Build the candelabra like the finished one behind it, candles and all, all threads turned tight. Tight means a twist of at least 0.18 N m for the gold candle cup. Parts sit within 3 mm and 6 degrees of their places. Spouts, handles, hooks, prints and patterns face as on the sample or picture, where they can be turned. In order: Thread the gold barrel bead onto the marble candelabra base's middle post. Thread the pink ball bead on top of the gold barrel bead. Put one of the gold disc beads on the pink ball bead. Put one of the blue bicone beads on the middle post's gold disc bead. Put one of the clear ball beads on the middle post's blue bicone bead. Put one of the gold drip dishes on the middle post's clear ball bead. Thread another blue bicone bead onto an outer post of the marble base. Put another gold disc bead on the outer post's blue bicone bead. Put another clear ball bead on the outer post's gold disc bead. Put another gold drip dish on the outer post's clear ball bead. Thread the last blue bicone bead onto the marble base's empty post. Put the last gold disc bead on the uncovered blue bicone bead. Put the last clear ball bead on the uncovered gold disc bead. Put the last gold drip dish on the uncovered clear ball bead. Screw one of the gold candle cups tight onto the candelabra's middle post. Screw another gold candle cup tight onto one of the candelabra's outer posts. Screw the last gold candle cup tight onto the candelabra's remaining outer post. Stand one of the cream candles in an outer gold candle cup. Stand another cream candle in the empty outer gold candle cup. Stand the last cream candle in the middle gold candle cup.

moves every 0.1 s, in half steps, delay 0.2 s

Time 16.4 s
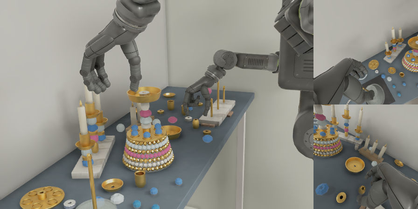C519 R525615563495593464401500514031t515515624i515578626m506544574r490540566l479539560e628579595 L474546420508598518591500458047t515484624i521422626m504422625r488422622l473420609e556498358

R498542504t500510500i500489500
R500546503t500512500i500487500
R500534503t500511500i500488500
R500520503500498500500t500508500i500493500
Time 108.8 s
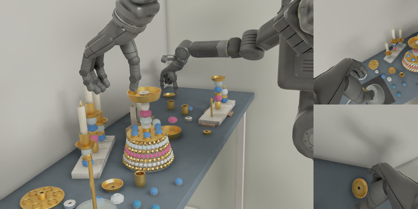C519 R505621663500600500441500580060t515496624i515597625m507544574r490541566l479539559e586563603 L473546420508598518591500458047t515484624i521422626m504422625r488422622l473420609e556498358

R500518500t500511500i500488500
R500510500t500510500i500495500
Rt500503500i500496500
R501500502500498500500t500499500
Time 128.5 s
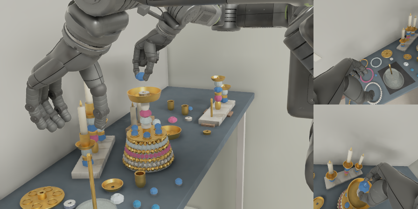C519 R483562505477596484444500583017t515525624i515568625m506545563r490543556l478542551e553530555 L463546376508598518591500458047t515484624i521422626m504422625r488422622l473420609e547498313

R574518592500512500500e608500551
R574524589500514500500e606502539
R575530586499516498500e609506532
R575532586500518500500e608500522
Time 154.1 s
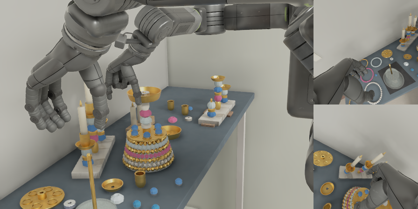C519 R467574481501600500419501559060t515496624i515597626m506544574r490540566l478539560e534529534 L463546376508598518591500458047t515484624i521422626m504422625r488422622l473420609e547498313

R476598453498492501500
R480602465498494501500
R485606474498496501500
R488606484498496501500
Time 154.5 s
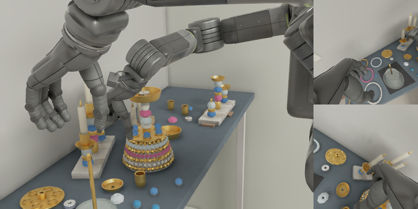C519 R461594470500600500416500554060t515496624i515597626m506544574r490540566l478539560e530540522 L463546376508598518591500458047t515484624i521422626m504422625r488422622l473420609e546498313

R490596490501496502500
R493578498501496502500e515556473
R497556500e517552479
R500530503e513534487
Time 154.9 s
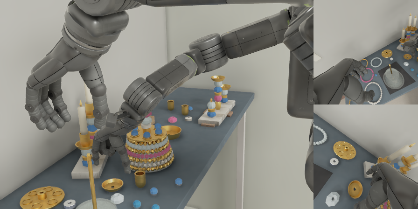C519 R459615466500600501414500552060t515496624i515597626m506544574r490540566l478539560e530551514 L463546376508598518591500458047t515484624i521422626m504422625r488422622l473420609e547498313

Re505512494
hold
hold
hold
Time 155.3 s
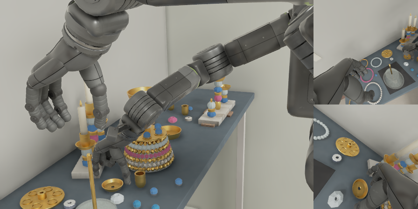C519 R458621466500600500414500551060t515496624i515597626m506544574r490540566l478539560e533558512 L463546376508598518591500458047t515484624i521422626m504422625r488422622l473420609e547498313

hold
R502498503
hold
R502496503
hold
R501498502
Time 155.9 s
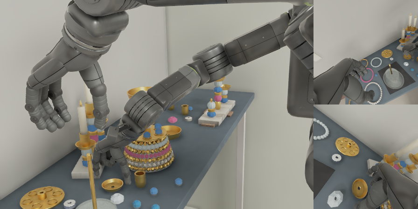C519 R458621466500600500414500551060t515496624i515597626m506544574r490540566l478539560e533558512 L463546376508598518591500458047t515484624i521422626m504422625r488422622l473420609e546498313

hold
R503506500t500506500i500496500
R503520500t500511500i500490500
R502528499t500512500i500490500
R500524500t500511500i500490500
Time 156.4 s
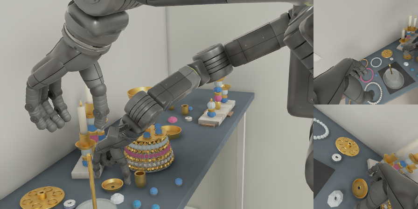C519 R459621466500600500414500551055t515499624i515594626m506544574r490540566l478539560e533559512 L463546376508598518591500458047t515484624i521422626m504422625r488422622l473420609e546498313

R500512500t500505500i500495500
R501506502498498501500t500504500i500497500r500500499l500500499
Rt500501500r500500501l501500500
R501498502500498500500t500503500i500496500r500500501
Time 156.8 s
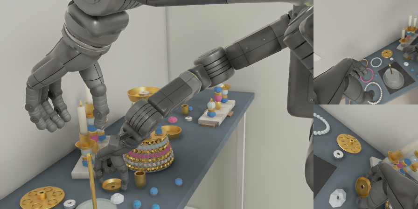C519 R458626466500600500414500551038t515511624i515583626m506544574r490540566l478539560e534561510 L463546376508598518591500458047t515484624i521422626m504422625r488422622l473420609e546498313

R501498502500498500500t500503500
R501498502500498500500t500501500i500499500
R501498502500498500500t501507499i501494499m500500499r500500498l500500499
R501498502500498500500t501512499i501489499m500500497r500500497l500500497
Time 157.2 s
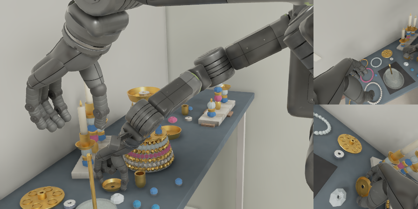C519 R458626466500600500413500550035t515512625i515581626m506544574r490540567l479539560e534561511 L463546376508598518591500458047t515484624i521422626m504422625r488422622l473420609e546498313

Rt501514498i501487498r500500497
Rt501515498i501485498m500500497r500500497l501500497
Rt500515498i501485498m500500497r500500497l501501497
Rm500500497r500500497
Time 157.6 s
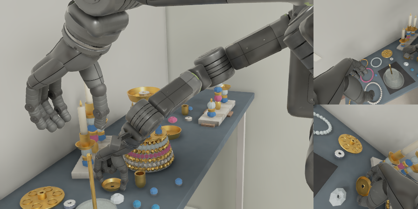C519 R458626466500600500413500549032t515515624i515580625m506544571r490540564l479539557e534561511 L463546376508598518591500458047t515484624i521422626m504422625r488422622l473420609e546498313

Rt500513499i501487499m500500497r500500497l500500498
R501484502t501511499i501489499m500500497r500501497l500500498
R502458503t501510499i501491499m500500497l500500498
R504426505500498500500t501508499i500492499m500500497r500501498l500501498e490464523
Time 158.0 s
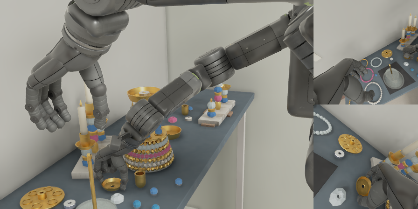C519 R459626466500600500413500549032t515515624i515580625m506544567r490540560l479540554e534561511 L463546376508598518591500458047t515484624i521422626m504422625r488422622l473420609e546498313

R506402511t501507499i500493499m500501498e488452530
R507388512500498500500t501508499r500501499l500501499e487446533
R511384517499498498500t501510499i501491499e490446533
R513384520499496498500t500512499i501489499m500500499r499501499l500501500e494446535
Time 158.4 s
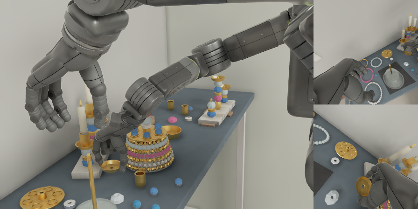C519 R459610467500600500412500548033t515514624i515580625m506545564r490541558l479540552e532555516 L463546376508598518591500458047t515484624i521422626m504422625r488422622l473420609e546498313

R515384526500494500500i501488499r499501499e499444538
R520390532500494500500l500501499
R526392540500492500500t501511499i501489499r500501499
R535400551499490498500t501510499i501490499
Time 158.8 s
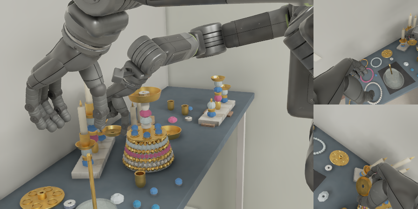C519 R462586471499600500411499545033t515515624i515580625m506545563r490542557l478542552e532544524 L463546376508598518591500458047t515484624i521422626m504422625r488422622l473420609e546498313

R543414565500488497500t501509499i501492499
R551432579502486499500e546468576
R559454589500484500500i501492500e563480585
R563470595500484500500t501510499i501490500e579490588
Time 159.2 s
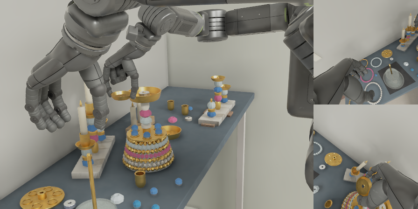C519 R469567483500600500408500538033t515514624i515580625m506545563r490543556l478542551e536535536 L463546376508598518591500458047t515484624i521422626m504422625r488422622l473420609e546498313

R568484597499484498500t501511499i501489499e589496585
R568494597499482498500
R568502597499482498500t501510499
R563512595500484500500i500491499
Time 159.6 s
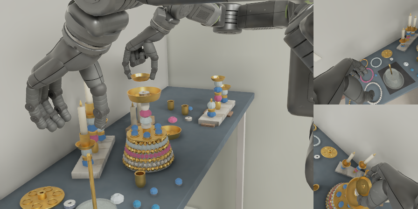C519 R483562502500600500404500527033t515515624i515580625m506545563r490543556l478542551e552532554 L463546376508598518591500458047t515484624i521422626m504422625r488422622l473420609e546497313

R563524595500486500500t500509499i500492499
R561534595500488500500
R556542596500492497500e616502532
R554548592499494498500t501509499e610496521
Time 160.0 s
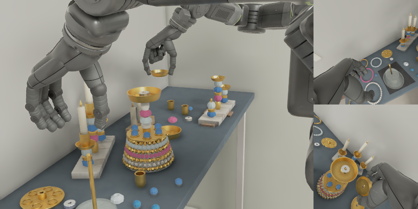C519 R496565522499600500401499516033t515515624i515580625m506545563r490543556l478542551e576534568 L464546376508598518591500458047t515484624i521422626m504422625r488422622l473420609e547498313

R551552589500494500500i501491499
R553556588t501510499
R555554587500496500500i501490500
R557554587
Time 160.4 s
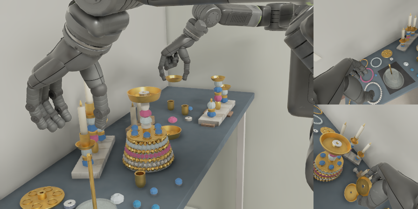C519 R507575541500600500401500511033t515514624i515580625m506545563r490543556l478542551e599535573 L464546376508598518591500458047t515484624i521422626m504422625r488422622l473420609e546498313

R556552586500496500500
R556552586500496500500
R556552586500496500500t500509499i500491499
R556552583500496500500t500508499i500492499
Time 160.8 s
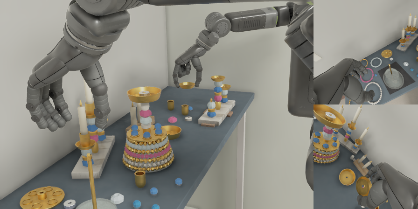C519 R519586558500600500400500508033t515515624i515580626m506545563r490543556l478542551e618532572 L464546376508598518591500458047t515484624i521422626m504422625r488422622l473420609e546498313

R554552580500496500500i501493499r500500501l500500501
R547544567500496500500t500507499m500500501l501499501
R535536551502496499500
R522522531502496499500t501510499i501490499
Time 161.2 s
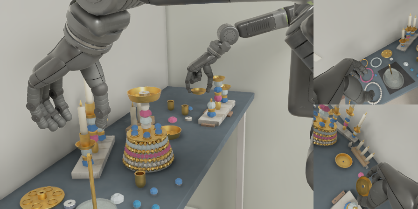C519 R531597575500600499400500506033t515514624i515580625m506545563r490543556l478542551e629529570 L464546376508598518591500458047t515484624i521422626m504422625r488422622l473420609e547498313

R507510512t501513499i501488499
Rm500500499r500500499
Rl500501499
Rt501511499i501489499
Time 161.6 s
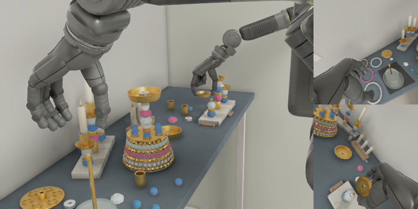C519 R535602581500600500400500504032t515515624i515580625m506545564r490543557l479541552e631528569 L464546376508598518591500458047t515484624i521422626m504422625r488422622l473420609e547498313

R498498501t500509499i500491499
R500500500t501508499i500492499
R512500493t501507499l500500501
R525500486m500500501
R533500484t501509499
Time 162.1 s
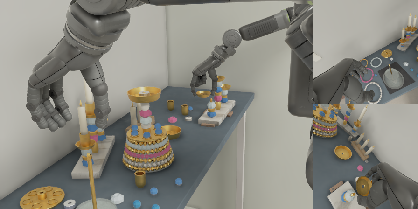C519 R535601581500600500400500504033t515515624i515580625m506545563r490543556l478542551e631528569 L464546376508598518591500458047t515484624i521422626m504422625r488422622l473420609e547498313

R531502484t500511499i501491499
R520508490i501490499m500500499
R506512495l501500499
R497512500
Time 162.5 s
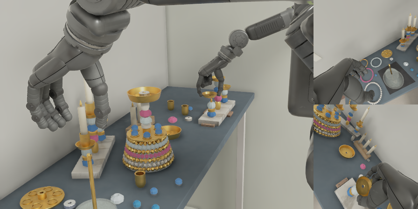C519 R541602578500600500400500504033t515514624i515580625m506545564r490543556l478542552e636524568 L464546376508598518591500458047t515484624i521422626m504422625r488422622l473420609e546498313

R496510501t501510499
R498506501
Ri501491499
Rt501509499
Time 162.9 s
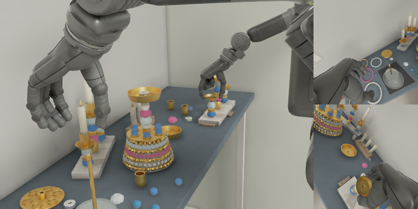C519 R542604577500600500400500504033t515514624i515579625m506545563r490543556l478542551e636525568 L464546376508598518591500458047t515484624i521422626m504422625r488422622l473420609e546498313

hold
Rt500510499
hold
R497500500
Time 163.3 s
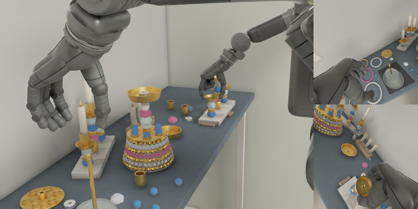C519 R542604577500600500400500504033t515514624i515580625m506545563r490543556l478542551e636525568 L464546376508598518591500458047t515484624i521422626m504422625r488422622l473420609e547498313

R494500499
hold
hold
hold
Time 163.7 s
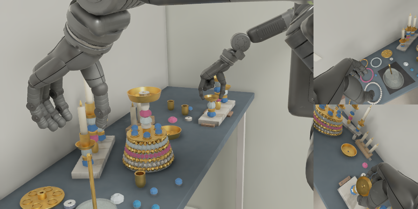C519 R542605577500600500400500504033t515515624i515580625m506545563r490543556l478542551e636525568 L464546376508598518591500458047t515484624i521422626m504422625r488422622l473420609e547498313

R498508501
R498516501
R497514500t502510499
R497506500
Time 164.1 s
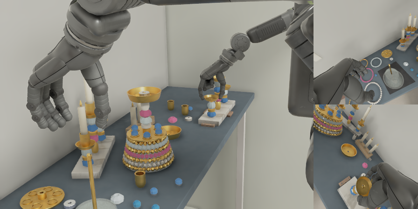C519 R541605577500600500400500504033t515515624i515579625m506545563r490543556l478542551e635525568 L464546376508598518591500458047t515484624i521422626m504422625r488422622l473420609e547498313

hold
hold
Rt501505500i500496500
R498502501500498500500t500499500i500499500
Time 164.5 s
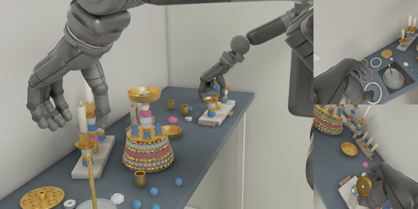C519 R541607577500600500400500504033t515514624i515579625m506545563r490543556l478542551e635526568 L464546376508598518591500458047t515484624i521422626m504422625r488422622l473420609e547498313

Ri500501500
R498498501500498500500t500499500i500502500
R500486500500500500500t500498500i500502500
R498470501500502500500t500497500i500503500
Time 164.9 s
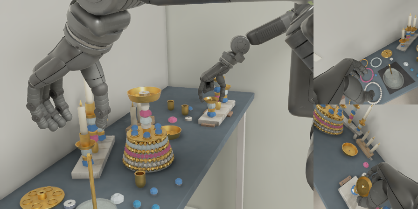C519 R541607577500600500400500503035t515513624i515581625m506545563r490543556l478542551e635526568 L464546376508598518591500458047t515484624i521422626m504422625r488422622l473420609e547498313

R495466504t500495500i500505500m500499504r500499502l500498503
R495470506i500504500m500498507r500498506
R496482505m500499508l501498506
Rm500500506l501499504
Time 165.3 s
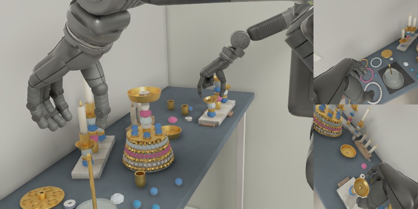C519 R541602577500600500400500503041t515509624i515585625m506544565r490542557l478541552e636524567 L464546376508598518591500458047t515484624i521422626m504422625r488422622l473420609e547498313

Rm500501504r500500502
Rm500500503r500500502l500500502
hold
Rt500498501i501503501m500500505
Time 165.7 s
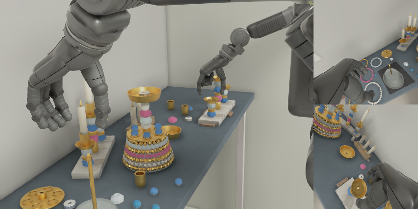C519 R541600578500600500400500503043t515507624i515586625m506544573r490541563l479539557e636524567 L464546376508598518591500458047t515484624i521422626m504422625r488422622l473420609e547498313

Rt500492501i503510501m499505523r500499501
Rt500486500i506515500m499528544r500499501l500500501
Rt500484498i506514498m500552543r500500502
Ri505509498m501555525
Rm501533506
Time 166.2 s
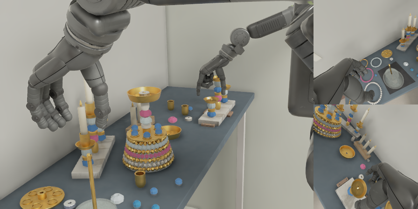C519 R541600578500600500400500503059t515499625i518597626m505549600r490540565l479539558e636524567 L464546376508598518591500458047t515484624i521422626m504422625r488422622l473420609e547498313

Rm501516500
hold
hold
hold
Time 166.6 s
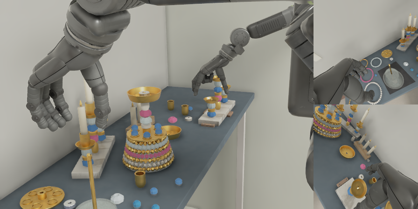C519 R541600578500600500400500503096t515488623i523606624m506603625r490540566l478539559e636524567 L464546376508598518591500458047t515484624i521422626m504422625r488422622l473420609e547498313

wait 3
R486486511500496500500t500505501i501497501m500499500
R473476524500494500500t500511502i500489502m500493500
R448486538500488500500t500515501i500484501m500488500
R431510545499484498500t500513500i500487500m500489500
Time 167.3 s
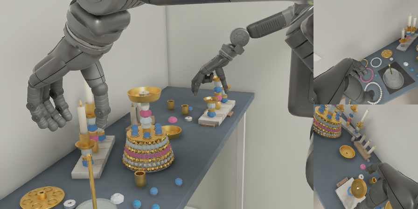C519 R540599578500600500400500502096t515489623i523605624m506606625r490540566l478539559e636524567 L464546376508598518591500458047t515484624i521422626m504422625r488422622l473420609e546498313

R424534556499486498500t500510500i500490500m500488500e415550521
R433546560500488500500t500505500i500495500m500488500e417544514
R445552560501488502500t500506500i500495500m500489500
R458554553501488502500t500505500i500496500m500495500
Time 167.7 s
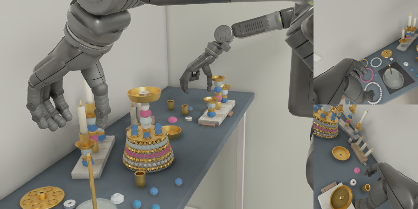C519 R528601587500600499400500493069t515506624i524588625m506592625r490540566l478539559e623532571 L464546376508598518591500458047t515484624i521422626m504422625r488422622l473420609e546498313

R473548541503492500500t500499500i501500500m500499500
R484538525502494499500t500504500i500498500m500497500r500500499
R493520513t500501500m500499500r499500500
R498506504t500503500m500498500r499500500
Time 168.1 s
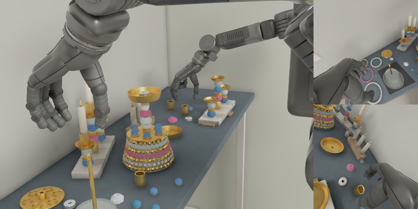C519 R519611598500600499401500485057t515511625i524583626m506583626r490540566l478539559e608541572 L464546376508598518591500458047t515484624i521422626m504422625r488422622l473420609e547498313

R501500502501500502500t500500499m500500499r500500501
Rt500500499
Rt500499500m500501500
hold
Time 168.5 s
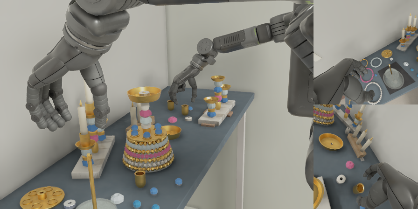C519 R518614600500600499401500484053t515513624i524582625m506581625r490540566l478539559e605543571 L464546376508598518591500458047t515484624i521422626m504422625r488422622l473420609e547498313

hold
R502498499
hold
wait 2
R500520500t500506500i500494500m500494500
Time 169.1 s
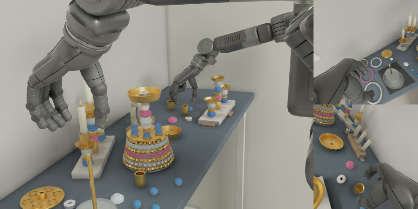C519 R518614600500600500401500483055t515512624i524582625m506582625r490540566l478539559e606543571 L464546376508598518591500458047t515484624i521422626m504422625r488422622l473420609e546498313

R501540502t500511500i500489500m500489500
R500544500t500512500i500488500m500488500
R498530501t500511500i500488500m500488500
R498514501t500508500i500494500m500495500
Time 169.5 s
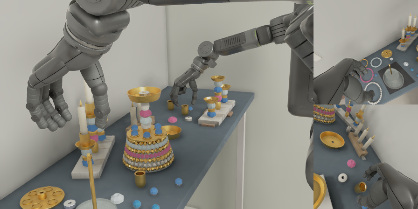C519 R518618600500600500401500483044t515517624i524576626m506576625r490540566l478539559e605545571 L464546376508598518591500458047t515484624i521422626m504422625r488422622l473420609e546498313

R500504500502498499500t500503500i500496500m500496500
Rt500501499
R499500498500498500500t501507498i499495499m500496499r500500498l501500499
Rt501514496i499493497m500494497r500500497l501500497
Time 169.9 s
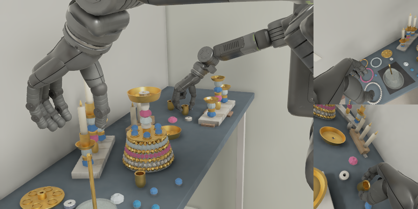C519 R518622600500600500401500483025t515526625i524566626m506566625r490540566l478539559e604547570 L464546376508598518591500458047t515484624i521422626m504422625r488422622l473420609e546498313

R500500500500498500500t501515496i499492498m500493497r500500497
Rt501516496i499492498m500493497r500500497l501500497
Rr500500497
Rr500500497l500500498
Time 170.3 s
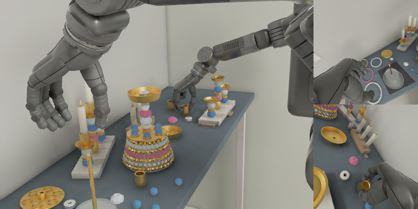C519 R518622600500600500402500482022t515527624i524564625m506565625r490540564l479539557e603547570 L464546376508598518591500458047t515484624i521422626m504422625r488422622l473420609e546498313

Rt502515496r500500497l500500498
R498496501
R501480502500496500500r500501497l500501498
R503458500500490500500
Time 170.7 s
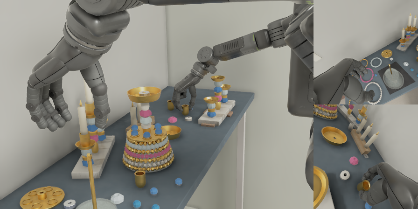C519 R518622600500600500402500482022t515527624i524564625m507565625r490540560l479539554e603547570 L464546376508598518591500458047t515484624i521422626m504422625r488422622l473420609e547498313

R508436501500480500500
R514422502500470500500r500501499l500501499
R518420504500464500500
R520422502499464498500e493470508
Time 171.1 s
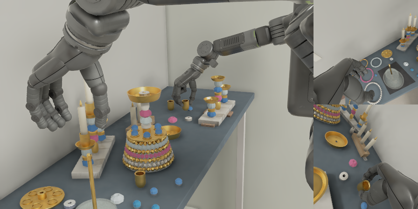C519 R519615600500600500403500474022t515527624i524564625m507565625r490541558l479540552e605545571 L464546376508598518591500458047t515484624i521422626m504422625r488422622l473420609e547498313

R522422503499462498500m499493498r499501499l500501499
R528422501500462500500
R542420498500462500500
R552420495499462498500
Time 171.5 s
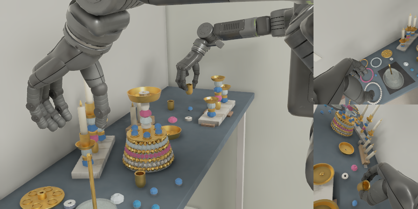C519 R523599600500600500413500450022t515527624i524564625m506565625r490542557l478542551e605539572 L464546376508598518591500458047t515484624i521422626m504422625r488422622l473420609e547498313

R558432493499462498500
R558452490499464498500
R557472492499466498500
R555488493499468498500
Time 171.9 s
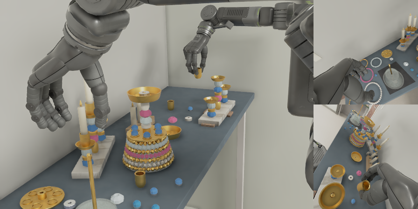C519 R533583600500600500430500428022t515527624i524564625m506564625r490542556l478542551e608534573 L464546376508598518591500458047t515484624i521422626m504422625r488422622l473420609e546498313

R551506494499474498500
R539516495499482498500
R523514497
hold
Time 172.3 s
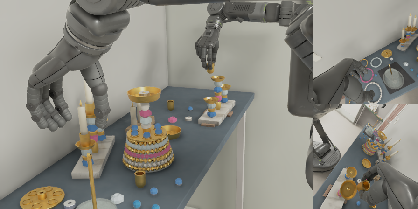C519 R545580598500600500448500415022t515527624i524564625m506564625r490542556l478542551e613532573 L464546376508598518591500458047t515484624i521422626m504422625r488422622l473420609e546498313

R500500500500500500500
hold
hold
R509500498
R517502499
